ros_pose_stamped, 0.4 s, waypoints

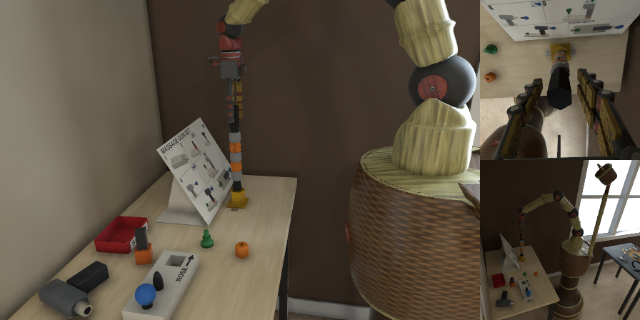R 551 -330 1098, -1 1 -100, -9 -100 -1, 55. Base. Camera 340 821 1370, 16 -92 -35, -99 -15 -4
pose: {position: {x: 0.5505, y: -0.3298, z: 1.0976}, orientation: {x: -0.999, y: 0.043, z: 0.003, w: 0.004}}
gripper: {position: 0.0550}
base: {forward: 0.0000, left: 0.0000, turn_left: 0.000}

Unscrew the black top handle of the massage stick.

pose: {position: {x: 0.5509, y: -0.3297, z: 1.0937}, orientation: {x: -0.999, y: 0.042, z: 0.001, w: 0.006}}
gripper: {position: 0.0043}
base: {forward: 0.0002, left: 0.0000, turn_left: 0.000}
